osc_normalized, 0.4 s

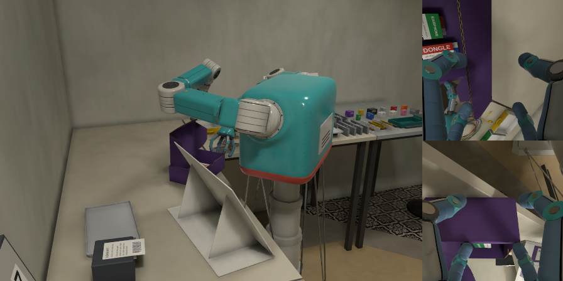R 383 -196 887, 2 54 -84, -69 61 37, 80, tips 0 -47 123, 46 0 123, 0 46 123, -47 0 123. L 460 -56 1109, 47 -1 -88, 63 70 33, 79, tips 0 46 123, 46 0 123, 0 -46 123, -46 0 123. Base. Camera -364 1275 1538, 45 -83 -34, -88 -47 -1

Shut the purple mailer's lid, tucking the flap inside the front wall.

[0.000, 0.000, 0.000, 0.000, 0.000, 0.000, -0.26, 0.000, 0.000, 0.000, 0.000, 0.000, 0.000, 0.000, 0.000, 0.000, 0.000, 0.000, 0.000, 0.203, -0.008, -0.047, 0.000, 0.137, 0.003, -0.25, 0.000, 0.000, 0.000, 0.000, 0.000, 0.000, 0.000, 0.000, 0.000, 0.000, 0.000, 0.000, 0.000, 0.000, 0.000]
